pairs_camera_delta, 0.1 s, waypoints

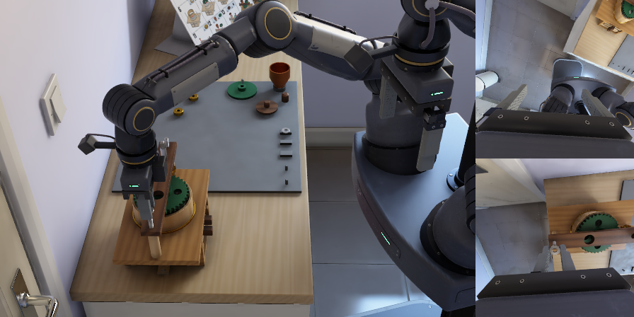R -166 90 1216, 4 76 65, 5 -65 76, 21. L 233 -33 916, 4 76 65, -25 -62 74, 110. Base. Camera 1070, -4 -76 -65

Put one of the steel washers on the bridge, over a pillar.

R: position x=+0 y=+10 z=+9 rotation rx=+0.0 ry=+0.1 rz=-0.1 grip=-21 | L: position x=+0 y=+0 z=+0 rotation rx=-0.1 ry=+0.0 rz=+0.0 | base forward=+1 left=+0 turn_left=+0.0
